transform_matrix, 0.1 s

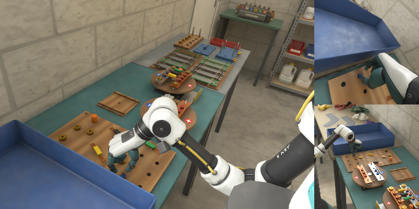R 430 -195 38, 0 0 -100, 87 50 0, 11, tips 15 28 124, 15 66 126, 6 43 74, -10 41 66, -22 39 60. Base. Camera 252 235 598, 19 -81 -56, -95 -30 12
matrix: -0.496 0.868 0.000 0.430 0.868 0.496 0.002 -0.195 0.002 0.001 -1.000 0.038; gripper: 0.011; thumb: 0.015 0.028 0.124; index: 0.015 0.066 0.126; middle: 0.006 0.043 0.074; ring: -0.010 0.041 0.066; little: -0.022 0.039 0.060
base: 0.000 0.000 0.000

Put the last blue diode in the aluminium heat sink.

matrix: -0.496 0.868 0.000 0.427 0.868 0.496 0.001 -0.195 0.001 0.000 -1.000 0.032
